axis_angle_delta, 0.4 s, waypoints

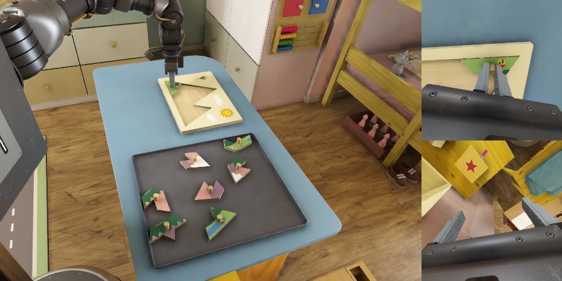R 416 -457 382, 0 0 -100, 0 100 0, 110. L 289 768 36, 0 0 -100, -17 99 0, 12. Base. Camera 493 -246 731, -2 72 -70, 99 9 6

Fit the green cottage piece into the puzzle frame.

right position: 0.0 0.0 0.0; rotation: -0.29 -0.94 -0.18 0.1
left position: 0.0 0.1 -0.1; rotation: 0.04 0.13 0.99 0.4; gripper: 3.2
base: 0.0 0.0 0.0
